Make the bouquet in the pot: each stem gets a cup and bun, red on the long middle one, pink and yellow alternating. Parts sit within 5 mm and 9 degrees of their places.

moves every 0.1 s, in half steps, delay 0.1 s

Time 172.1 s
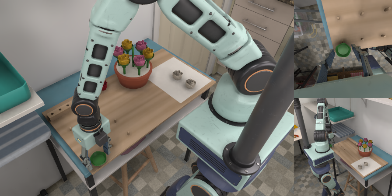C545 R464688365500600500565500576069e499538368

R500500500500498500477
hold
hold
hold
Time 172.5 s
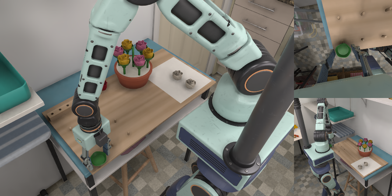C545 R464688365500600500565500576065e499538368

hold
hold
R500498500
R500488500
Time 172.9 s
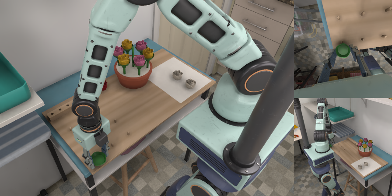C545 R464688365500600500565500576052e499538368

R502474501
R503464508
R503456521
R507448546
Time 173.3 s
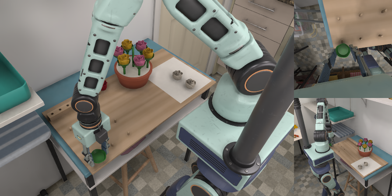C545 R464683366500600500565500576052e502534369

R512442566
R516440581501502498500
R517440588
R518444591
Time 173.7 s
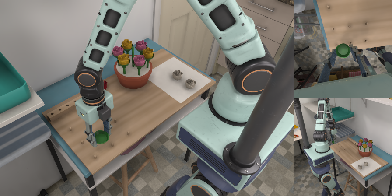C545 R466670379500600500565500576052e511525377

R519446594
R519448594
R517450593
R517452593
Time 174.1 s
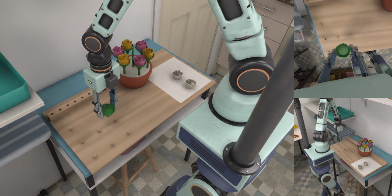C545 R471658400500600500565500576052e522519387

R518452596
R517452597
R518454596
R519456598
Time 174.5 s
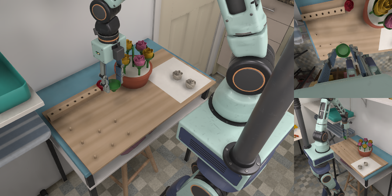C545 R474649418500600500565500576052e530515393

R518458600
R518458600
R520460601
R520464601500502500500
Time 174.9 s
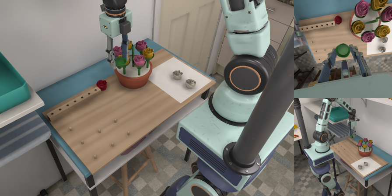C545 R478638442500600500565500576052e534515399

R520466601
R519470603
R519476603
R519492594
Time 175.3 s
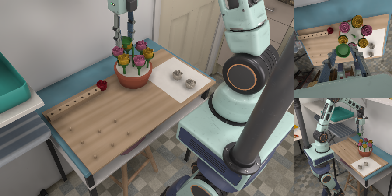C545 R482631462500600499566501575052e534518408

R517504579
R509516554
R503520526
R501514507
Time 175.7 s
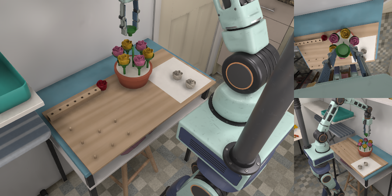C545 R486630482500600499566501575052e532523417

R500504500
hold
hold
R503510490
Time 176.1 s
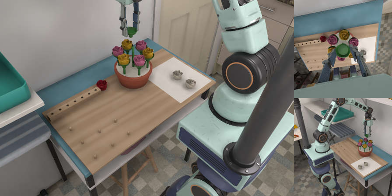C545 R486632483500600500566500575052e532524418

R509520482
R511528478
R510534480
R506534487
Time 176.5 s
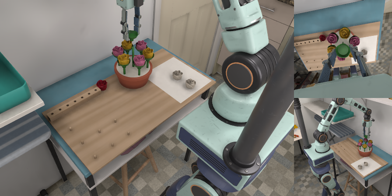C545 R488636480500600500566500575052e532523417

R503528495
R501522498
R500520500
R500524500
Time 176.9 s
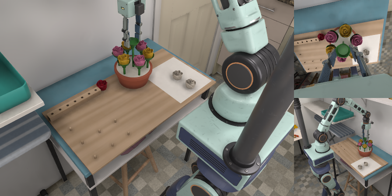C545 R489642478500600500566500575052e531524418

R500528500
R500530500
R500526500
R503522499
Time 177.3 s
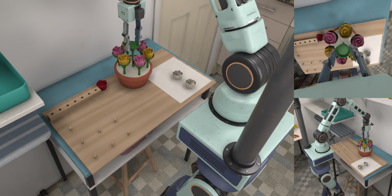C545 R489647478500600500566500575052e530526420

hold
hold
hold
R504510497
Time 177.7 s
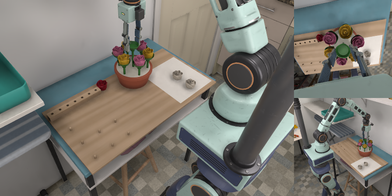C545 R488647478499600501566500575052e530526420

R503504499499500497512
hold
hold
hold
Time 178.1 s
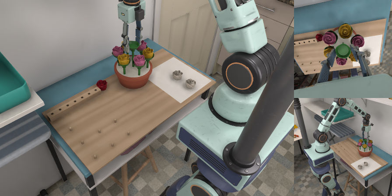C545 R489648478500600500566500575063e529526420

R501496498
R500486500
R498474499500502500500
R491458496500512500500
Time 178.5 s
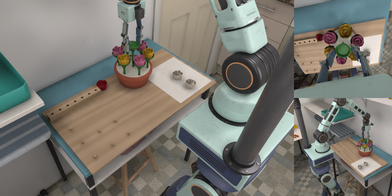C545 R489646478500600500566500575064e530526419

R478448489500522500497
R464458482500530500500
R451476476500534500500
R442492474500536500500
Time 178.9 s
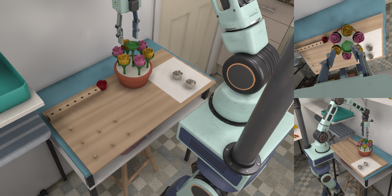C545 R483636475500600500578500562061e530523415

R439502470500536500500
R437512469500536500500
R437520469500534500500
R437528469502534501500
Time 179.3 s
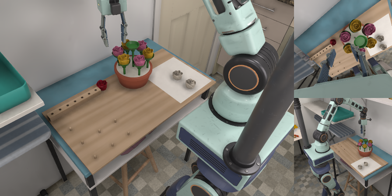C545 R471637469500600500591500542061e523526412

R439536470502536501500
R446548474502536501500
R455556478499534502500
R471560486499526502500
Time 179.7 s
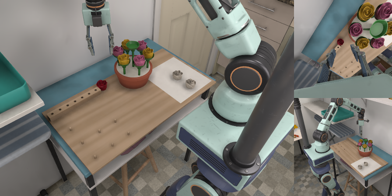C545 R457646462501600500599499513061e513532410

R487564494502516501500
R497578496e471534506
R500590500e469542514
R500592500499500502500e472546520
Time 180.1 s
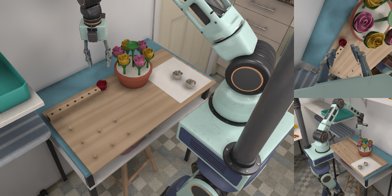C545 R454662461501600500600499502061e505540410

R502582501
R503560499
R500536500
R498516499
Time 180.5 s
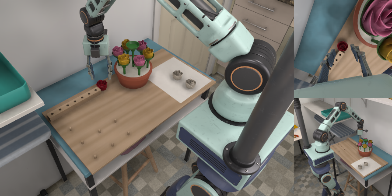C545 R454677461500600500600500502061e500549414

hold
hold
hold
R499508502
R498520504
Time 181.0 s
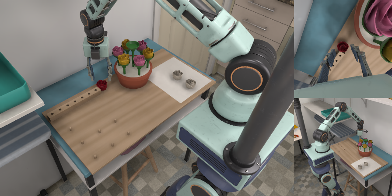C545 R454679461500600500600500502061e500550415

R498534504
R499538502
R500534500
R500524500
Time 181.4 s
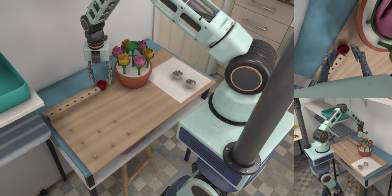C545 R454684461500600500600500502061e498555417

R500514500
hold
hold
R500500500500500500478
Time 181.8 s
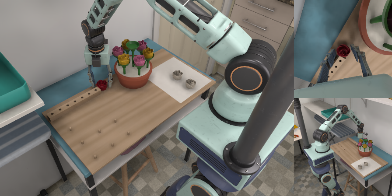C545 R454689461500600500600500502061e497557417

hold
hold
hold
hold
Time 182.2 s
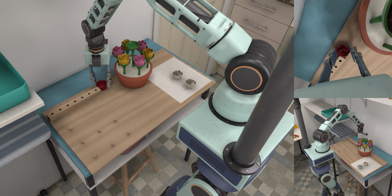C545 R454689461500600500600500502047e497557417

hold
R501498498
R500486500
R500470500
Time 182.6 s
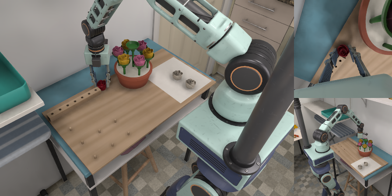C545 R454688461500600500600500502041e497557417

R500444500
R502420501
R503400504500496500500
R508394506500494500500
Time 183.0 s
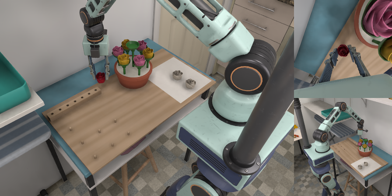C545 R454674461500600500600500503041e500549415

R515396510501494498500
R524396514499492497500
R534402517498490499500
R544408524498488499500
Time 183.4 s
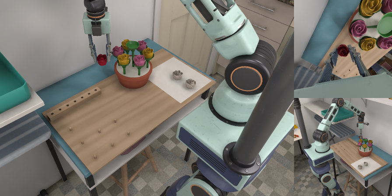C545 R458651464500600500600500509041e509536411

R554416531498488499500
R561422534500486500500
R572434540501484498500
R578446540499482497500
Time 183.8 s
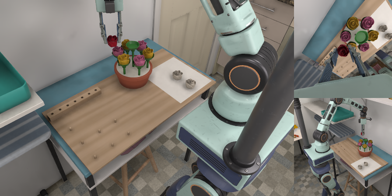C545 R471633471499600501598501519041e520526410

R579466543498480499500
R574488540498480499500
R551508527500486500500
R524518514501490498500
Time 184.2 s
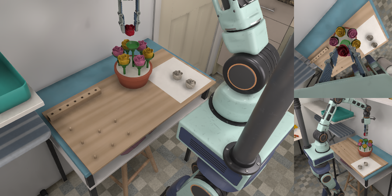C545 R487627479499600500594501533041e530521412

R507514504
hold
hold
hold
R499510497
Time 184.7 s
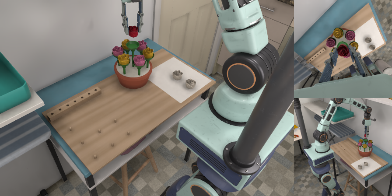C545 R489630480500600500593500536041e531522413

R499520493
R499534488
R497542488
R497542492
